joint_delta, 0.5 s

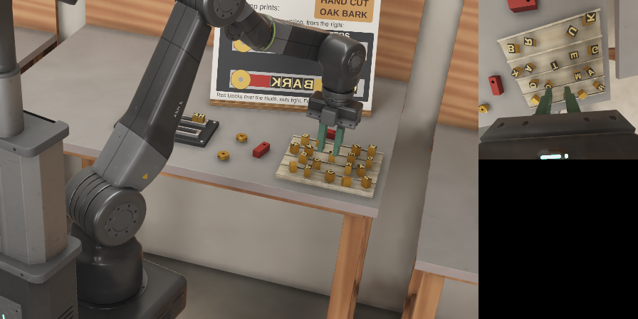R joints 20 39 72 0 70 -23, 555 -248 919, 0 0 -100, 5 -100 0, 24. Torso joints 368. Camera -921 -749 1800, 77 38 -52, 48 -88 7

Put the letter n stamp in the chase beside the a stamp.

R592564406500530708500
